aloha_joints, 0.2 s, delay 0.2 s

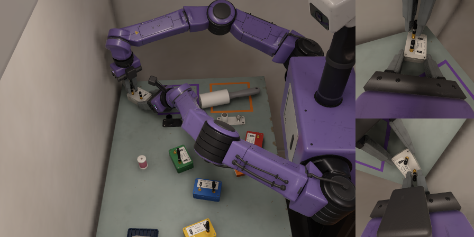R joints 111 26 59 53 86 103 40, 650 -254 863, -1 0 -100, 77 63 0, 16. L joints 109 -15 56 72 -118 -40 -77, 592 -231 822, 71 -45 -54, -54 -84 0, 54. Torso joints 589. Base. Camera 319 694 1815, 12 -64 -76, -99 -8 -8
[1.909, -0.270, 0.979, 1.255, -2.053, -0.704, -1.341, 0.58, 1.933, 0.452, 1.033, 0.930, 1.495, 1.798, 0.691, 0.17, 0.589, 0.000, 0.000, 0.000]

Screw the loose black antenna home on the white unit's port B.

[1.909, -0.270, 0.979, 1.256, -2.052, -0.705, -1.341, 0.47, 1.932, 0.452, 1.033, 0.928, 1.495, 1.798, 0.690, 0.00, 0.589, 0.000, 0.000, 0.000]
